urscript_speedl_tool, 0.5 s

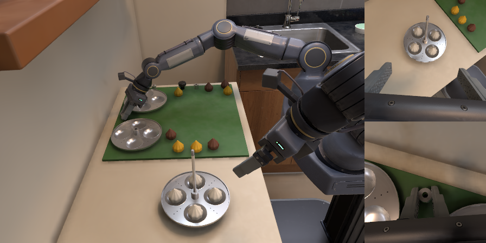R -278 630 954, -58 78 -23, -37 0 93, 20. L 121 375 411, -44 82 37, 65 0 76, 110. Base. Camera 659, -4 58 81, 100 6 0

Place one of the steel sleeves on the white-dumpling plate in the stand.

speedl(in_tool([0.076, -0.070, -0.115, 0.03, 0.00, -0.04]), a=5) # right
rq_move(254) # right
speedl(in_tool([0.000, 0.000, 0.000, 0.00, 0.00, 0.00]), a=5) # left
rq_move(0) # left
set_base([0.000, 0.000, 0.000])
